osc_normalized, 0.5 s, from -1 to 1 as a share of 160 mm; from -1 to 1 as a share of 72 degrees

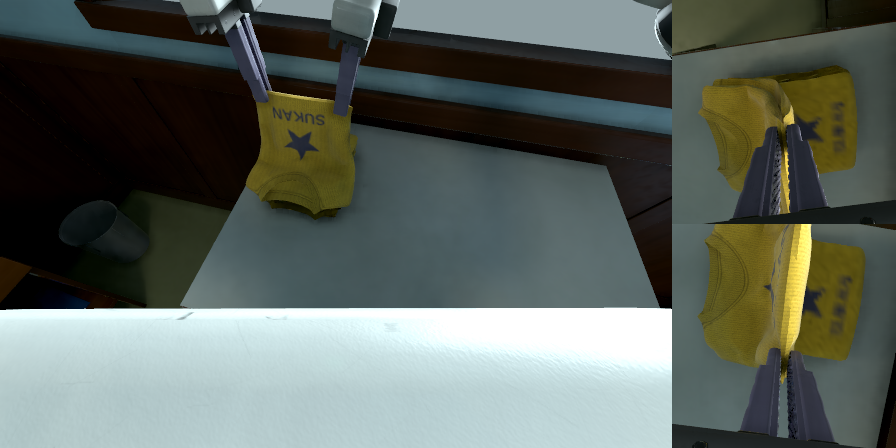R 539 -12 977, 5 14 -99, 97 -25 1, 8. L 576 135 978, -1 -12 -99, 97 -25 2, 8. Base. Head 0 60. Camera 136 0 1255, 50 0 -87, 0 -100 0

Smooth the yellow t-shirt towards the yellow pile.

[-0.263, 0.063, 0.266, -0.021, 0.014, 0.002, 0.88, -0.264, 0.066, 0.264, 0.013, 0.005, 0.001, 0.88, 0.000, 0.000, 0.000, 0.000, 0.000]
